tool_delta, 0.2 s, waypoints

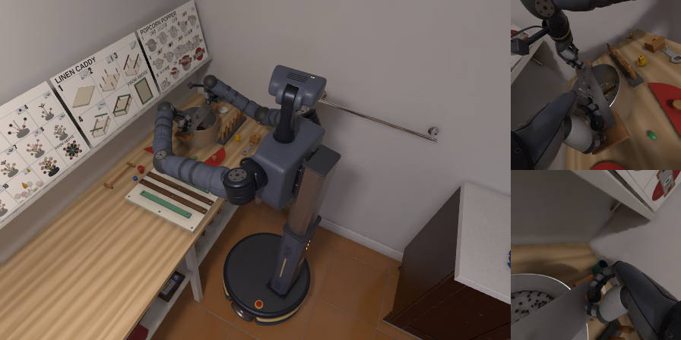R -193 1091 1459, 1 100 0, -16 0 99, 30, tips 15 24 124, 23 68 126, 6 69 125, -10 43 56, -22 41 51. L -290 1092 1220, 0 100 0, -36 0 -93, 29, tips 14 -25 124, 24 -70 125, 6 -69 125, -10 -42 57, -22 -42 52. Base. Camera 2090, 5 75 66, 100 -7 0

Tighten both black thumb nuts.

R499499499500500460507t499497500i500505500m500503500r500498506l500498505 L501499499500500460507t500504500i500498500m500496500r500502505l501502504
